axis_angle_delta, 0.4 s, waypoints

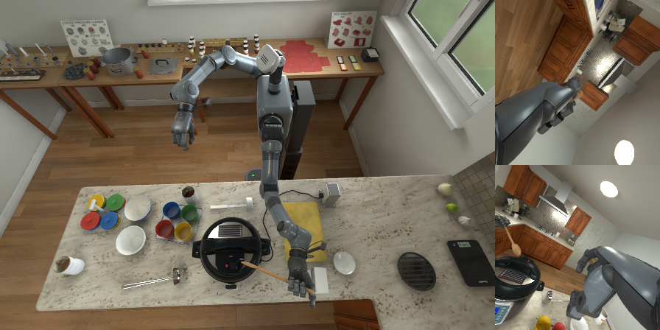R 433 395 546, 0 47 -88, 22 86 46, 21, tips 17 20 108, 26 72 109, 6 44 75, -13 40 66. L 49 919 457, 33 59 74, 0 -78 63, 0, tips 57 -99 78, 25 -46 57, 6 -44 53, -14 -42 47. Base. Camera 198 919 1272, 0 -51 -86, -100 3 -1

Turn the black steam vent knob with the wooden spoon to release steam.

right position: 0.1 0.0 0.0; thumb: 0.0 0.1 0.0; index: 0.0 -0.1 0.0; middle: 0.0 0.0 0.0; ring: 0.0 0.0 0.0
left position: 4.1 6.2 -0.7; rotation: -0.04 -0.04 -1.00 17.5; thumb: 0.0 0.0 0.0; index: 0.0 -0.1 -0.1; middle: 0.0 -0.3 0.0; ring: 0.0 -0.2 -0.1
base: 0.0 0.0 0.0
